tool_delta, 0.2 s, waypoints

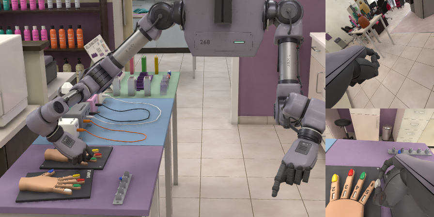R -311 699 1636, 7 87 49, 92 14 -38, 10, tips 16 28 108, 22 62 110, 5 43 65, -12 41 58, -27 38 52. L 324 614 1211, -12 99 -2, 57 9 82, 0, tips 27 -83 88, 26 -110 121, 5 -41 64, -11 -37 59, -27 -37 55. Base. Camera 739, -1 30 95, 100 2 0

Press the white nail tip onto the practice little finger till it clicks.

R509498490505499511490t501504499i500496498m500501499r500501500l500501499 L500500500t500500500i500499500m500501500r500500500l500500500 B500500500
